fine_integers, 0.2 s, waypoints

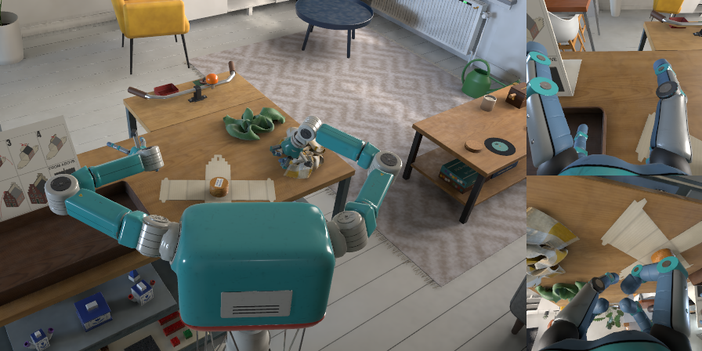R 556 -140 145, 30 37 -88, 4 92 40, 6, tips 0 0 123, 20 0 91, 0 19 91, -20 0 91. L 526 399 181, 74 41 -54, 68 -43 59, 126, tips 0 73 123, 96 0 108, 0 -73 123, -96 0 109. Base. Camera -973 120 1348, 76 -10 -64, -8 -100 6
55638,-13991,14504,1483,27920,5754,579,0,11,12312,1958,0,9112,0,1930,9112,-1959,0,9112,52568,39912,18135,21148,15917,14304,12610,0,7265,12337,9625,0,10826,0,-7257,12337,-9569,0,10888,0,0,0

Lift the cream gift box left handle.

55634,-13953,14352,1483,27921,5754,587,0,14,12314,1970,0,9105,0,1941,9105,-1971,0,9104,52631,39578,17748,21928,15605,13863,11100,0,6065,12337,9583,0,10895,0,-6057,12337,-9599,0,10861,7,3,-6
